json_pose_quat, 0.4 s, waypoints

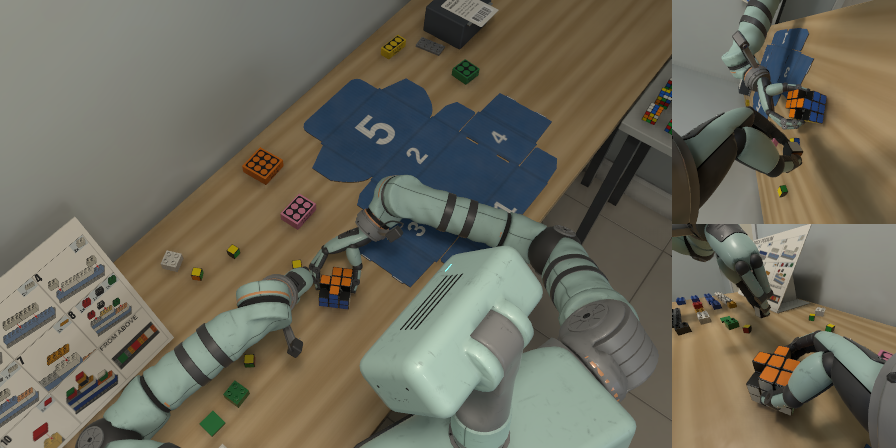R 472 -35 45, -56 43 -71, 61 79 0, 50, tips 12 8 105, 20 70 106, 5 71 105. L 469 57 102, 31 13 -94, -37 93 0, 7, tips 14 -24 104, 13 -51 105, 6 -38 52. Base. Camera -49 247 1185, 47 -26 -84, -49 -87 -1
{"right": {"position": [0.472, -0.035, 0.045], "rotation": [0.363, -0.298, -0.874, -0.123], "gripper": 0.050, "thumb": [0.012, 0.008, 0.105], "index": [0.020, 0.070, 0.106], "middle": [0.005, 0.071, 0.105]}, "left": {"position": [0.469, 0.057, 0.102], "rotation": [0.167, -0.187, 0.967, 0.033], "gripper": 0.007, "thumb": [0.014, -0.024, 0.104], "index": [0.013, -0.051, 0.105], "middle": [0.006, -0.038, 0.052]}, "base": [0.000, 0.000, 0.000]}

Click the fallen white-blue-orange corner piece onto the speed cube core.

{"right": {"position": [0.471, -0.036, 0.081], "gripper": 0.035, "thumb": [0.018, 0.059, 0.084], "index": [0.018, 0.041, 0.099], "middle": [0.004, 0.045, 0.096]}, "left": {"rotation": [0.167, -0.187, 0.967, 0.032], "gripper": 0.000, "thumb": [0.014, -0.035, 0.102], "index": [0.015, -0.041, 0.102]}}
